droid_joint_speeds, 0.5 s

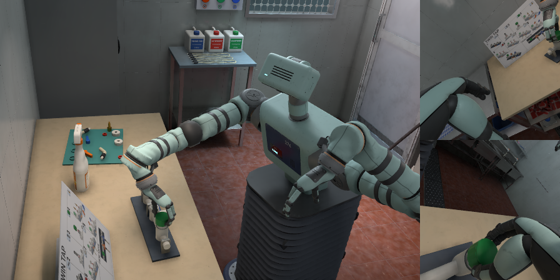R joints 98 14 -35 34 126 -114 -38, 623 36 112, 0 0 -100, -38 92 0, 35, tips 13 15 104, 21 62 105, 6 62 105. L joints -10 101 71 120 137 -113 76, 406 365 329, -1 0 -100, -100 0 1, 81, tips 13 10 103, 18 -89 104, 3 -90 105. Torso joints 127. Base. Camera 1065 922 973, -48 -72 -50, -86 51 8

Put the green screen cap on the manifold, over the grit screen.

[-0.02, 0.00, 0.00, 0.02, -0.01, 0.01, 0.00, 0.75, 0.000, 0.000, 0.000, 0.000, 0.000, 0.000, 0.000, 0.000, 0.000, 0.00, 0.00, 0.00, 0.00, 0.00, 0.00, 0.00, 0.00, 0.000, 0.000, 0.000, 0.000, 0.000, 0.000, 0.000, 0.000, 0.000, 0.000, 0.000, 0.000, 0.000]
